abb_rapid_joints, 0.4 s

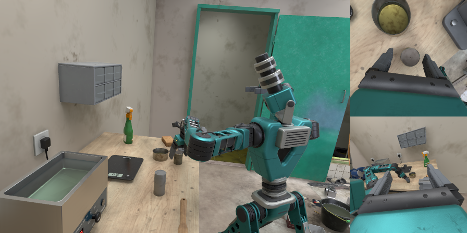R joints 73 18 -12 138 -98 80 35, 275 -9 393, 26 96 -7, 96 -26 -6, 94. L joints 80 116 -77 142 83 -71 -144, 286 403 52, 37 5 -93, 13 -99 1, 80. Torso joints 156. Camera -665 907 534, 87 -43 -25, -42 -90 8
T_ROB_R: MoveAbsJ [72.7,17.7,-12.2,138.0,-98.0,79.8,35.2], vmax, fine, tool0;
T_ROB_R: g_MoveTo 94.0;
T_ROB_L: MoveAbsJ [80.0,116.2,-77.1,142.2,83.2,-70.7,-143.6], vmax, fine, tool0;
T_ROB_L: g_MoveTo 79.7;
Set_torso [155.9];

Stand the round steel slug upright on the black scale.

T_ROB_R: MoveAbsJ [72.7,17.8,-12.2,138.1,-98.0,79.7,35.2], vmax, fine, tool0;
T_ROB_L: MoveAbsJ [79.5,114.3,-81.1,141.3,78.7,-68.4,-141.0], vmax, fine, tool0;
T_ROB_L: g_MoveTo 65.7;
